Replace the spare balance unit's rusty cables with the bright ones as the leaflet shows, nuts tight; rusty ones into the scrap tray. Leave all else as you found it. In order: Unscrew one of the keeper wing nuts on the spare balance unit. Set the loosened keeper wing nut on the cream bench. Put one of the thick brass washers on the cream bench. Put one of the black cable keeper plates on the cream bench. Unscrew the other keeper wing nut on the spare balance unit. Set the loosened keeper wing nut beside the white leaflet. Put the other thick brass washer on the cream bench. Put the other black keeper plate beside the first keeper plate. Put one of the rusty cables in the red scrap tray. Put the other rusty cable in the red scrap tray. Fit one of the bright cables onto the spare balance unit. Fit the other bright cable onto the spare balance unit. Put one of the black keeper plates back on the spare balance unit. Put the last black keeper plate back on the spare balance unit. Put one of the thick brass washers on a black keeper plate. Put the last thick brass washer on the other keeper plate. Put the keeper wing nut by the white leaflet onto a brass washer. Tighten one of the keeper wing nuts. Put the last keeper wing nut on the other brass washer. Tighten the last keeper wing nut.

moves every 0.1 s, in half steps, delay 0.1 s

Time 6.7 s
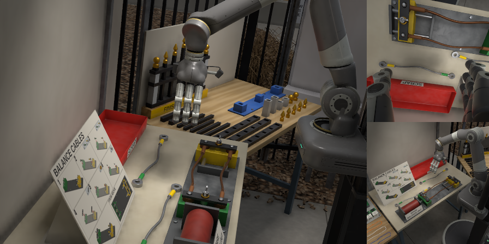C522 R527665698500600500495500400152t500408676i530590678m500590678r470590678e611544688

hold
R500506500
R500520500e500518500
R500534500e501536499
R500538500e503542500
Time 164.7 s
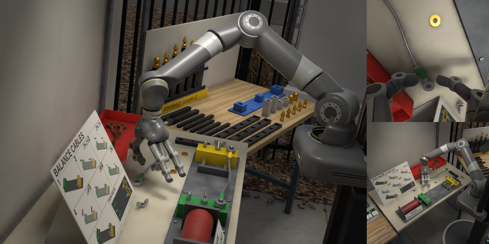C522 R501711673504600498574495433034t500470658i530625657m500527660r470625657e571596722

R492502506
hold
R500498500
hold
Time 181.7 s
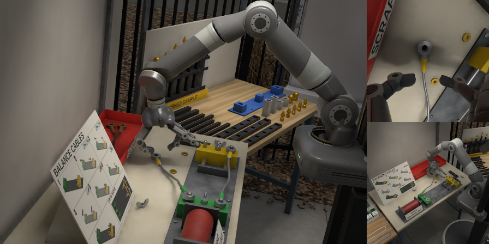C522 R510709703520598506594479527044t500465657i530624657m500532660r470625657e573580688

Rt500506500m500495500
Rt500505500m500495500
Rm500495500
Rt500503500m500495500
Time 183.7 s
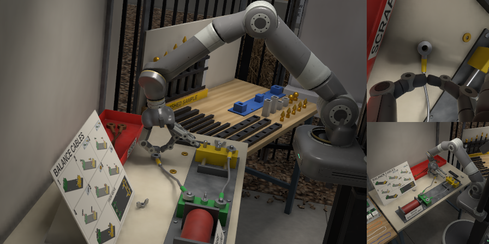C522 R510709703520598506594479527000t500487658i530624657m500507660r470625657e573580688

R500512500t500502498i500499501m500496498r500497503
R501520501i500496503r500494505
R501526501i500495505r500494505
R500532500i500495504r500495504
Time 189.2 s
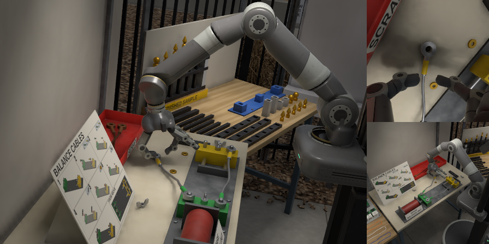C522 R510712703519598508590479539031t500472658i530625657m500526660r470625657e572582688

R500534500t500503500m500495500
R500528500m500495500
R500518500t500504500m500495500
R500508500m500495500
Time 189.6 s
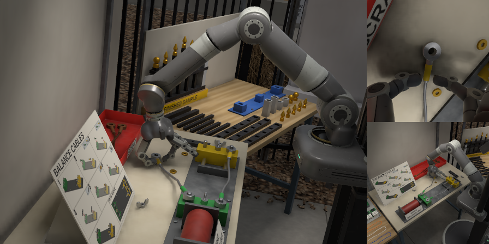C522 R510720703519598508590479539021t500476658i530625657m500520660r470625657e569586688

R501504501500502500500t500504500m500495500
Rt500504500m500495500
R501502501t500504500m500495500
Rt500504500m500498500
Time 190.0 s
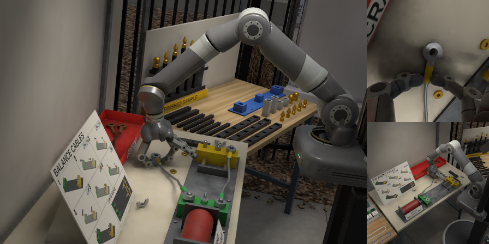C522 R510721703519598508590479538011t500480658i530625657m500514660r470625657e568586688

Rt500505500m500501500
Rt500504497i500498502m500492495r500497502
Rt500506495i500496504m500486492r500493506
R500500500t500504496i500494505m500487493r500493506
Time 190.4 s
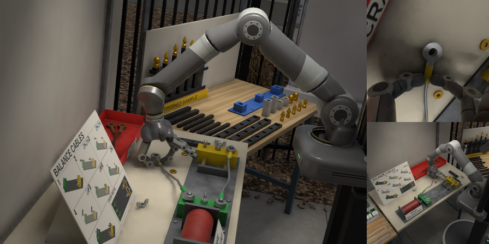C522 R510721703519598508590479538007t500483658i530624657m500513660r470624657e568586688

R500498500t500506496i500492506m500486493r500493505
Rt500507496i500492506r500492506
R500498500t500508496i500493505m500486493r500492506
R500498500i500494505m500486492r500493505
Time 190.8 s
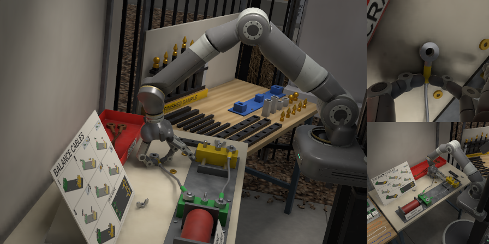C522 R510721703519598508590479538006t500482658i530616663m500511660r470615664e568586688

R500498500t500509495i500493505m500485491r500492505
R500498500i500492505
Rt500510495i500493504m500484490r500494503
R500498500t500510494i500494504m500483489r500495503
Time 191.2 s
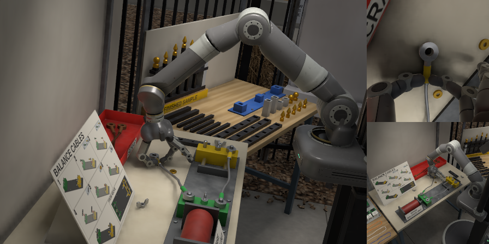C522 R510721703519598508590479538005t500482658i530610668m500511660r470607670e568586688

R500494500t500511494i500495503m500482489
R500490500i500495503m500482488r500496502
R500482500
R500472500t500512493i500497501m500480487r500497502
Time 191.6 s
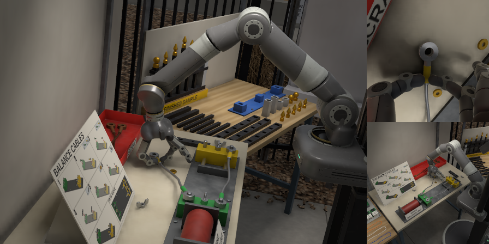C522 R510720703519598508590479538005t500482658i530602673m500511660r470602673e569585688

R500468500i500497501r500497501
R501466499t500513493i500497501m500479486r500497502
R501470499i500497501r500497501
R500478500
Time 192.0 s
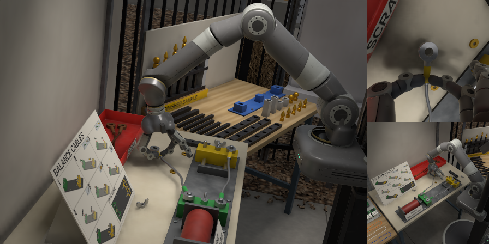C522 R510713703519598508590479538005t500482658i530598675m500511660r470597675e572582688

R500486500
Ri500499501r500499501
hold
hold
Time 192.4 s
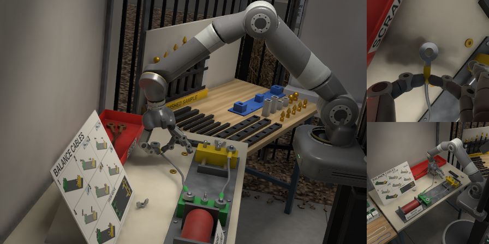C522 R510710703519598508590479538005t500483658i530596676m500511660r470596676e573580687

R514486499500506500500
R531470498500514500500
R548456497500520500500e543456503
R558448498500524500500
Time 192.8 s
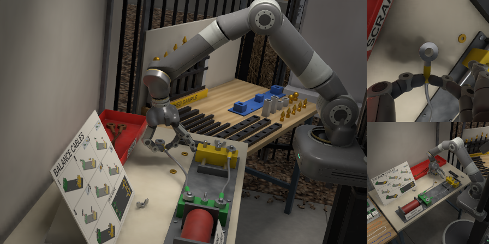C522 R515706703520598507593479532005t500483658i530595676m500511660r470595677e576577687

R567446500500528500500
R575452502501532499500
R581466511501534499500
R583478515500534497500
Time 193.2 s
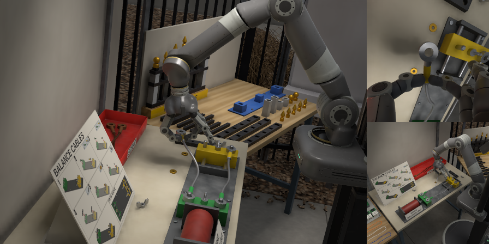C522 R528696703520598504597480513005t500483658i530595676m500511660r470595677e589565687

R578490518500532497500
R566502519501528499500
R543516512500518497500
R519522506
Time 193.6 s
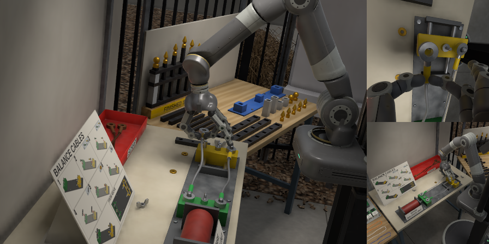C522 R547694707520598499597480488005t500483658i530595676m500511661r470595677e600558687

R504516504
R500504503500500500500
hold
hold
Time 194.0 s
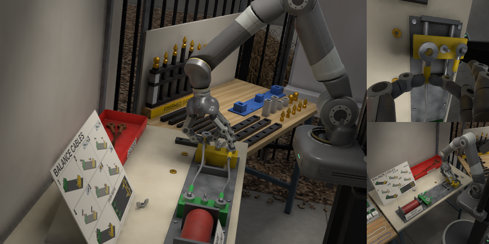C522 R548697707521598499597479486005t500483658i530595676m500511661r470595677e599558687

R499502504499500499500
R499504504497502497500
R499508504497502497500
R500512503496500499500
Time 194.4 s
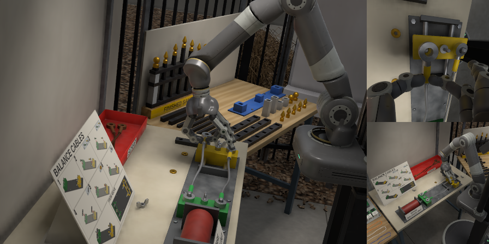C522 R548697707522597498596478485005t500483658i530595676m500511661r470595677e598559688

R499516501497500500500
R499518501
R500520503
R500520503e488508511
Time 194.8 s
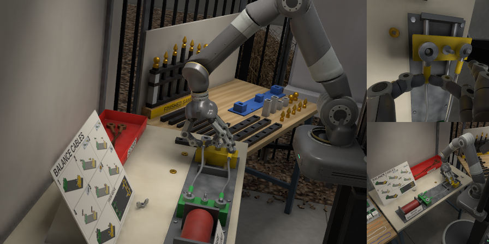C522 R548701708523597496596477485005t500483658i530595676m500511661r470595677e595561689

R499518501e491508510
R500516500
R500512500
hold
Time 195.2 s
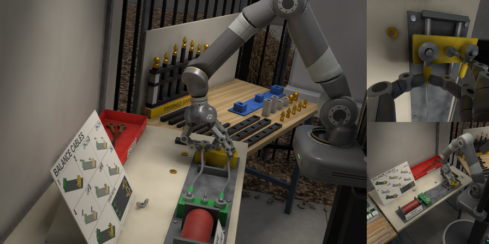C522 R548705708523597496596477485005t500483658i530595676m500511661r470595677e593563690

hold
R500500500
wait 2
R501500501t500509495m500483489
Rt500503499m500494497
Rt500499500m500501500
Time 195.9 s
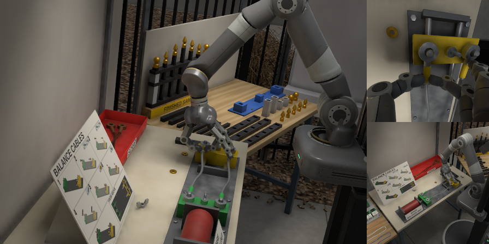C522 R548706708523597496596477485005t500483658i530595676m500511661r470595677e592563690

Rt500498500m500502500
Rt500496500m500504500
Rt500495500m500505500
Rt500488501i500512493m500513500r500514492
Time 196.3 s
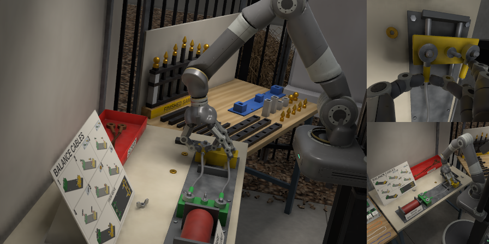C522 R548706708523597496596477485010t500480658i530595676m500513661r470595677e592563690

Rt500482501i500516491m500520499r500517491
Rt500486500i500523486r500519489
Ri500519487r500515489
Ri500513490m500505500r500512490
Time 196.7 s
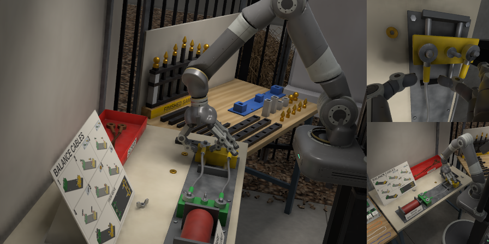C522 R548706708523597496596477485043t500465659i530614665m500532660r470614666e592563690

Ri500507494r500509492
Rr500508493
hold
Ri500501499r500503497
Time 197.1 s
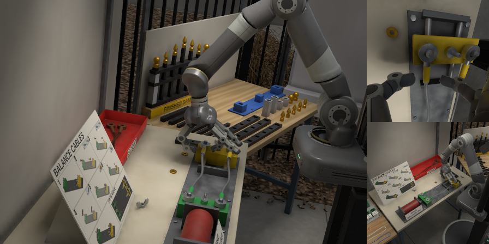C522 R548706708523597496596477485048t500463658i530624658m500534660r470620661e592563690

Rt500500499r500505496
R500496500
R500480500r500503497
R499460504500496500500r500504496
R496454526500476503500
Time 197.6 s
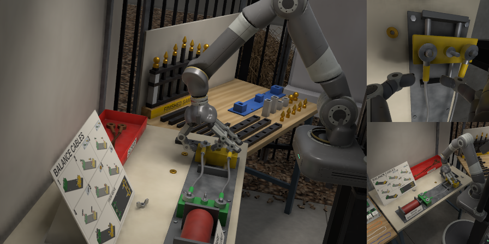C522 R548704708523597496596477485048t500463658i530625657m500534660r470622659e594562690

R493462547500454506500r500503497
R490488569499434507500r500503497
R488514583499422507500
R488528589498418509500r500503497
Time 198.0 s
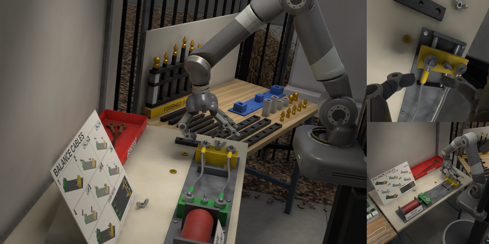C522 R546696715519598501598481510048t500463658i530625657m500534660r470621661e599559692

R488530589496418510500
R490528587495418509500r500503497e502512564
R488528586493420507500r500503497e504516573
R491528583493424507500r500503497e506520572
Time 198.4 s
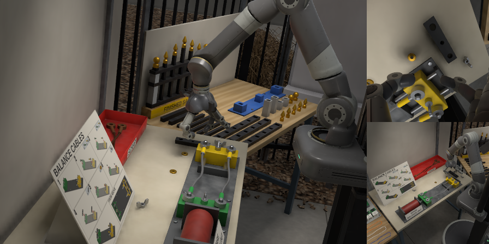C522 R543702735510599508573487568048t500463657i530625657m500534660r470619662e598562704

R492524573495434506500r500503497e508522566
R493518553495450503500r500503497
R495510536496468502500
R497504519499484501500r500505496
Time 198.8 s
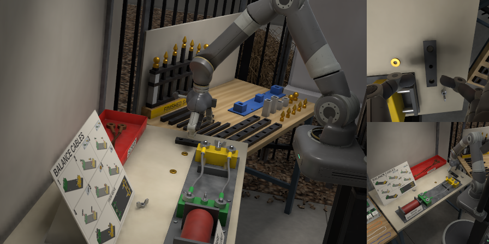C522 R541708752502600506526493596048t500463657i530625657m500534660r470617664e599567718

Rr500506495
hold
Rr500505496
R500504500t500504500m500496500r500506494
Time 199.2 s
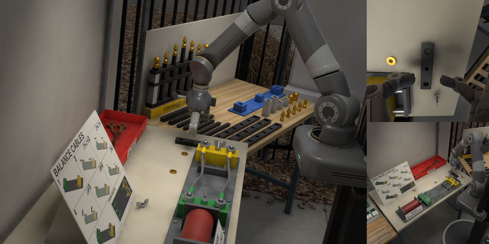C522 R540709755501600505515495599048t500463657i530625657m500534660r470619662e599568721

R500514500t500505500m500495500
R500524500m500495500
R500532500t500504500m500495500
R500536500t500506500m500495500
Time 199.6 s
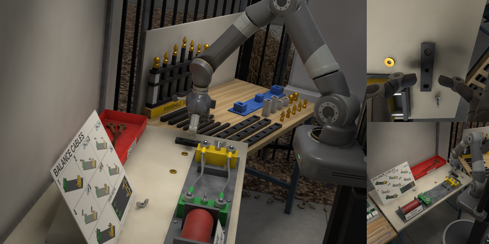C522 R540712755501600505515495599040t500466658i530625657m500530660r470624657e598569721

R500532500m500495500
R500522500m500495500
R500512500t500503500m500495500
R500506500t500503500m500495500
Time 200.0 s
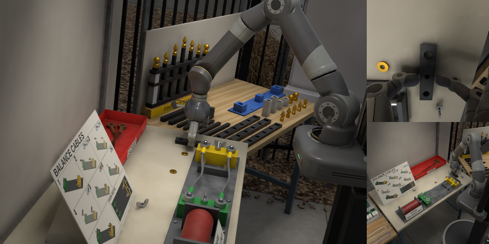C522 R540719756501600505516495599030t500471658i530625657m500525660r470624657e594573723

Rt500503500m500495500
Rt500499500m500499500
Rt500502499i500497502m500495498r500498502
Ri500495504
Rt500503499i500494505m500494498r500497503
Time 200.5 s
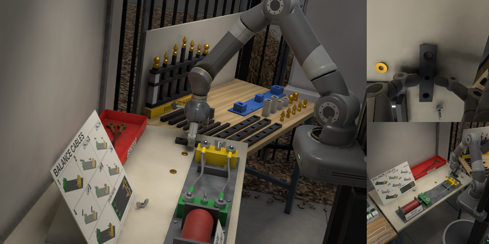C522 R540719756501600505516495599025t500473658i530624657m500522660r470624657e594573724

R500500497r500496504
Ri500496503r500495504
R500500500r500495504
R500500500r500496503
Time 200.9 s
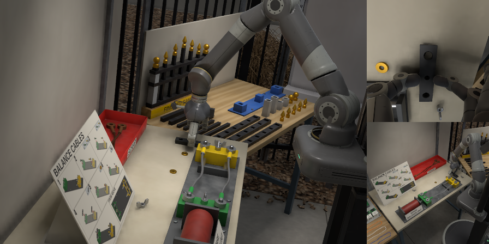C522 R540719755501600505516495599024t500473658i530617663m500521660r470619662e594573723

R500498500
hold
Rt500504498i500499501m500494497r500499501
R500498500t500505498m500493497r500498501
Ri500497502m500492496r500497502
R500496500
Rt500506498i500497503m500490496r500497502
R500492500t500507497i500497502m500489495r500497502
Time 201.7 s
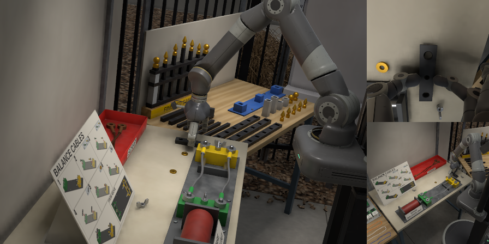C522 R540719755501600505516495599024t500473658i530614665m500521660r470614665e594573723

R500488500
R500484500t500509496i500497502m500487494r500497502
R500480500i500497502r500497502
R500476500i500497502m500486493r500496503
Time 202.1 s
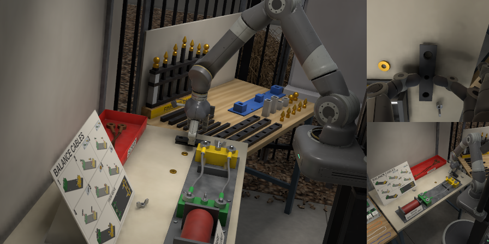C522 R540717755501600505516495599024t500473658i530611667m500520661r470612667e595571723

R501476499
R501482499t500510495i500497502m500484491r500497502
R500488500t500511495i500497502m500483491r500497502
hold
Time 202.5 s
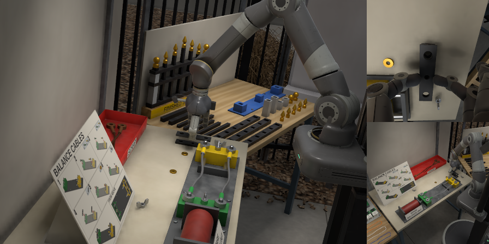C522 R540712755501600505516495599023t500474659i530608669m500520661r470608670e597569721

Rt500512494i500496502m500482490r500496502
hold
Rt500513493i500496502m500481489r500496502
R500494500
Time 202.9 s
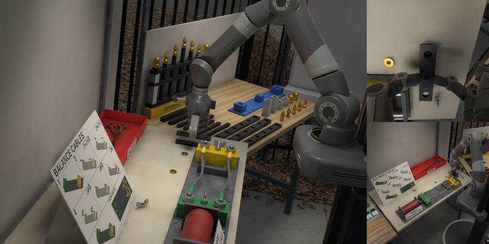C522 R540712755501600505516495599023t500474659i530603672m500520661r470603672e598569721

R501478499t500514493i500497502m500479488r500497502
R500458494
R500438482t500515492i500496502m500478487r500497502
R502430462
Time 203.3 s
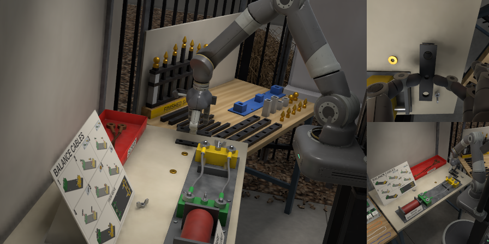C522 R540707755501600505516495599023t500474659i530601674m500520661r470600674e600566719

R501438429i500496502m500477486r500497501e537462455
R502454401
R504472384
R502486377i500498501r500498501
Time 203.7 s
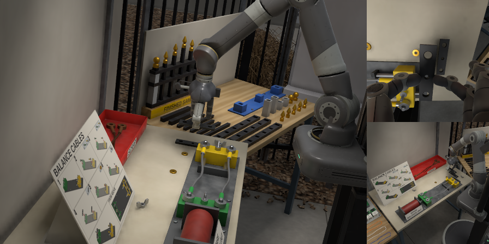C522 R541693737501600505516495599023t500474659i530596676m500520661r470597675e608558709

R504492375
R505494376496500499500
R505492376
R504492378
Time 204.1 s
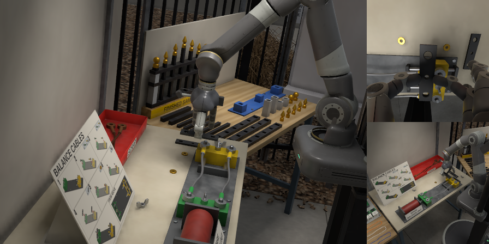C522 R542692709501600504516495599023t500474659i530595676m500520661r470595676e611554697

R502492377
R504492375
R504492378e498498475
R504492378
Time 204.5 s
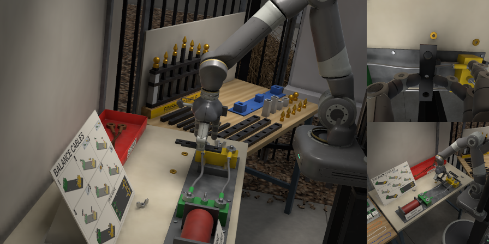C522 R543690681501600504516495599023t500474659i530595676m500520661r470595676e613552688

R504492378
R504492375496498499500
R504492375
R503492379
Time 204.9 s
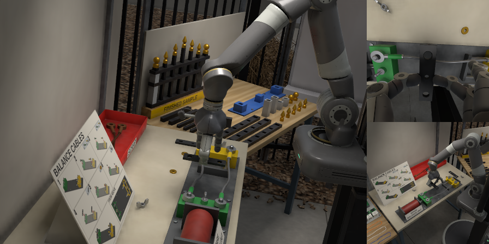C522 R545688653502600503515496599023t500474659i530595676m500520661r470595676e611552681

R504494381
R504498386
R503516409
R502538438e459524477
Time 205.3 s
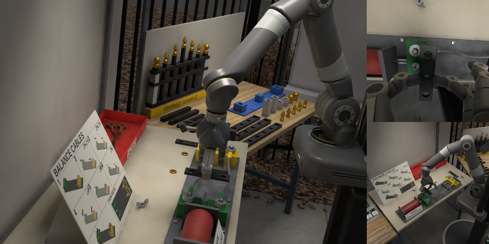C522 R546688627502600503515496599023t500474659i530595676m500520661r470595676e606555673

R500544470
R500540494
R501530501
R501526501
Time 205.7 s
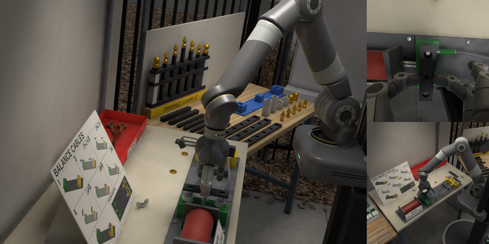C522 R546697621502600503515497599023t500474659i530595676m500520661r470595676e598560668

R500522503
R500520503
R501512501
hold
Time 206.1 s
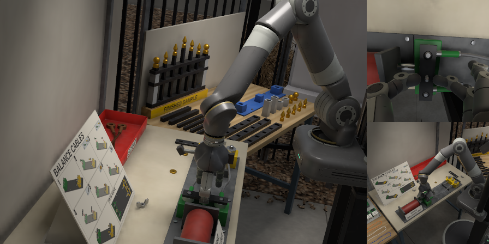C522 R546703621502600503515497599023t500474659i530595676m500520661r470595676e595562667

hold
hold
Rt500512494m500482491
R500500500t500504498m500493497
Rt500499500m500501500
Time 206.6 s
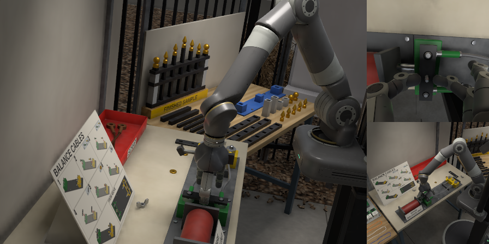C522 R546703621502600502515497599023t500474659i530595676m500520661r470595676e595562667

Rt500497500m500502500
Rt500496500m500504500
Rt500494500i500504498m500507500r500504498
Rt500489501i500516491m500513499r500516491
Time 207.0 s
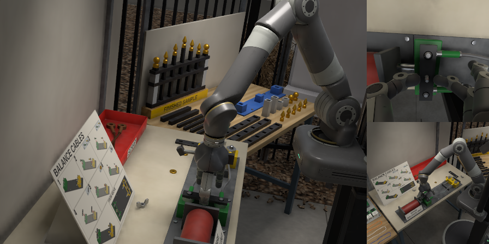C522 R546703621502600503515497599027t500472659i530595676m500522661r470595676e595562667

Rt500492499i500517491r500522487
Ri500516490r500519488
Rt500498500i500515489r500515489
Rt500499500r500509493
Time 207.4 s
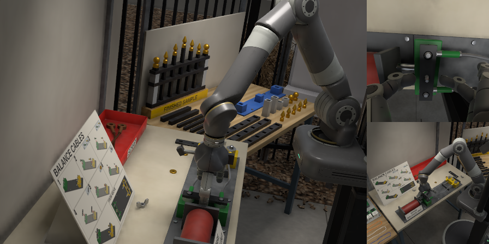C522 R546703621502600503515497599046t500464659i530610668m500533660r470612667e595562667

Ri500509492r500506495
Rt500501500i500505496r500503497
hold
Rr500503497
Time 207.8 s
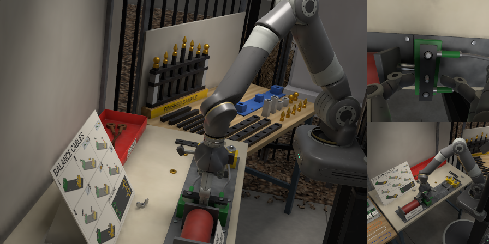C522 R546703621502600503515497599049t500463658i530623658m500535660r470623659e595562667

Rr500503497
R500498500r500503497
R500480500r500503497
R500462506r500503497
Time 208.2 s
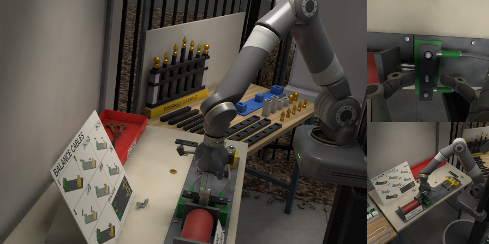C522 R546702621502600503515497599048t500463658i530625657m500535660r470620661e595562667

R500460530r500503497
R499470558
R495486587r500503497
R495502608r500506494
